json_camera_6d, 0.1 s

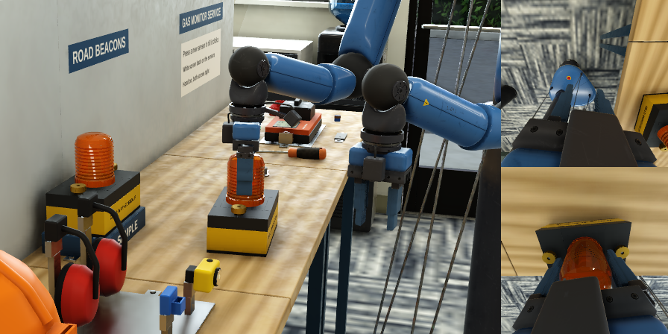R -9 29 1604, -3 96 27, 4 -27 96, 82. L 210 87 1392, -2 96 27, -91 -13 39, 43. Base. Camera 1426, 3 -96 -27
{"right": {"position": [-0.009, 0.029, 1.604], "rotation": [-0.999, -0.038, 0.031, 0.040, -0.267, 0.963], "gripper": 0.082}, "left": {"position": [0.210, 0.087, 1.392], "rotation": [-0.408, 0.241, -0.881, -0.913, -0.132, 0.386], "gripper": 0.043}, "base": [0.000, 0.000, 0.000]}

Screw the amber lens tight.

{"right": {"position": [-0.010, 0.029, 1.604], "rotation": [-0.911, 0.086, -0.403, -0.411, -0.256, 0.875], "gripper": 0.082}, "left": {"position": [0.210, 0.087, 1.392], "rotation": [-0.408, 0.241, -0.881, -0.913, -0.133, 0.386], "gripper": 0.043}, "base": [0.000, 0.000, 0.000]}
